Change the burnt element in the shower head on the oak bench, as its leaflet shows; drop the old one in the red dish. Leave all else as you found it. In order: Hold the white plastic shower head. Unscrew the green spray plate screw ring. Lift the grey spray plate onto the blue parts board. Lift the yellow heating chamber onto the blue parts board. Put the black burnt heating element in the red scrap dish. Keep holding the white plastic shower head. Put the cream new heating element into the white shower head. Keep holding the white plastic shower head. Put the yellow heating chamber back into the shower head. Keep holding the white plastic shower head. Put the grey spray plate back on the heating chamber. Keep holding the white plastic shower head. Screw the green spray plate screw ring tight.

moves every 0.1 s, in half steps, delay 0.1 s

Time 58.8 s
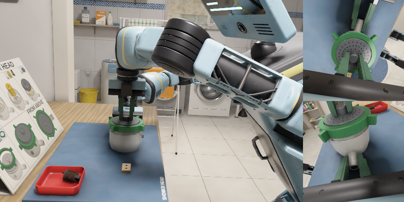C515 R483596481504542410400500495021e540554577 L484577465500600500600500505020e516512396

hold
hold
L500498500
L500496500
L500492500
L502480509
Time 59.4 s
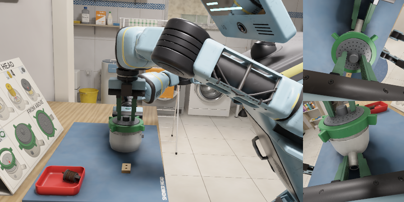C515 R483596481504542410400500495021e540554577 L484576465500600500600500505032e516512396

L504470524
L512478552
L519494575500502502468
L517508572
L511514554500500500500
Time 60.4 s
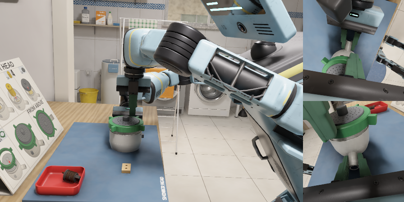C515 R483596481504542409400500496021e540554577 L487578483500600500600500504000e517514413

hold
hold
hold
L509498496
L520500495
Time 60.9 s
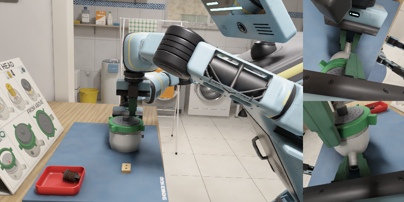C515 R483596481504542409400500496021e540554577 L488581483500600500600500504000e517516413

L526500494
L530500489
L540500479
L545500466
L543500441
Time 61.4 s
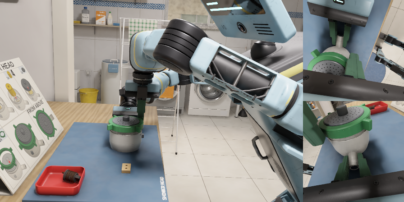C515 R483596481504542410400500496021e540553577 L496581479499600500600501504000e517513408

L536500418
L517500403e506482409
L495500402e509488412
L466500409
L443500422
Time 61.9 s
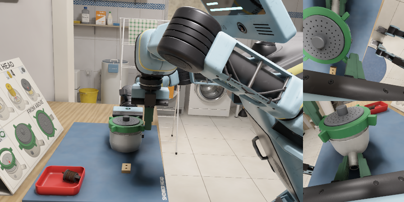C515 R483596481504542409400500496021e540554577 L501581457500600501600500504000e519508386

L419502445
L406502471
L400500498
L401500517e482522555
L413500545
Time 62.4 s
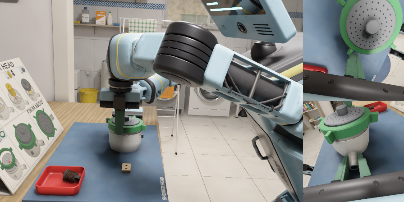C515 R483596481503542409400500496021e540554577 L481581447501600500600499504000e517514380

L432500570
L457502590
L482502601
L508500603
L528500597
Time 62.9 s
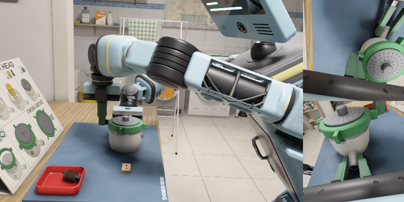C515 R483596481504542409400500496021e540553577 L465581467501600500600499505000e514521406

L554502581
L577502562
L592502535e507466487
L598502512e506458468
L597500482
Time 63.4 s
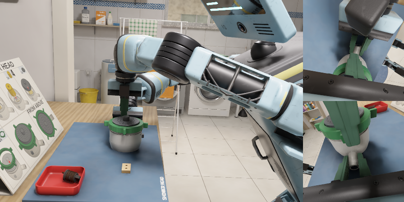C515 R483596481504542410400500495021e540553577 L483582484499600500600501504000e517519416

L592500461
L571500435
L551502416
L526500403e506476409
L504500400
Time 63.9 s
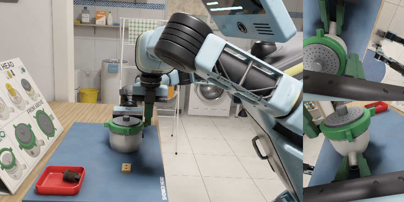C515 R483596481504542410400500495021e540553577 L502582470499600501600501504000e517510398

L476500406
L451502416
L427502437
L411500462
L400500486e487522519
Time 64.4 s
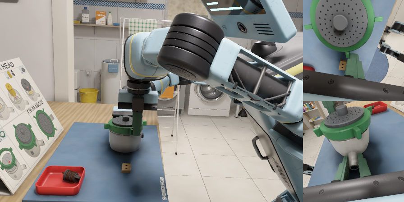C515 R483596481504542409400500496021e540553577 L491582448500600500600500504000e518510378

L402500507e483522543
L409500535e481528569
L423500562e483528595
L449502582
L472500596
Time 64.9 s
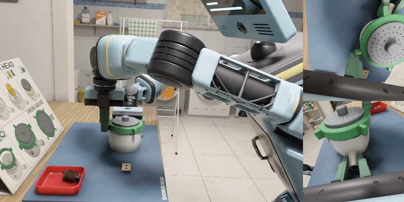C515 R483596481503542409400500496021e540554577 L469582453501600500600499505000e514518392

L498502602
L518502603
L544502589
L569502570
L588500544
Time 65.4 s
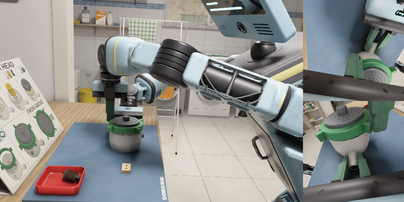C515 R483596481504542409400500496021e540554577 L471583480500600499600500505000e516523417

L596500519
L598500493e504456458
L595500472
L581500446
L560500422
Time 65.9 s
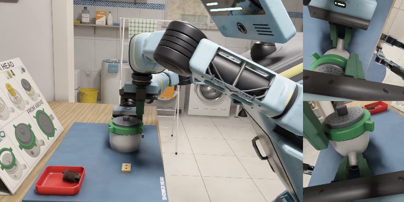C515 R483596481504542410400500495021e540554577 L496583480499600500600501504000e517513409

L535502406
L510502400
L482502403e507492411
L462500410
L437500429
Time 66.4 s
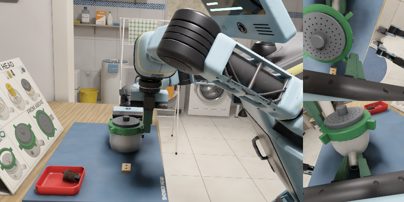C515 R483596481504542410400500496021e540554577 L500583456499600501600500504000e518508385

L415500451
L403500476
L400500498
L407502527
L415502551e483526586
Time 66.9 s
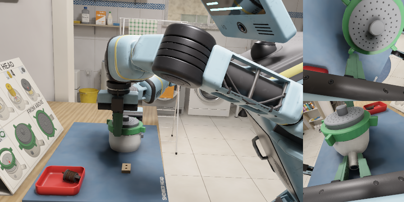C515 R483596481503542409400500496021e540553577 L477583447501600500600499505000e516515381

L438500577e489524604
L463500594e496528608
L489500602e504524608
L510500601e513518600
L534500595
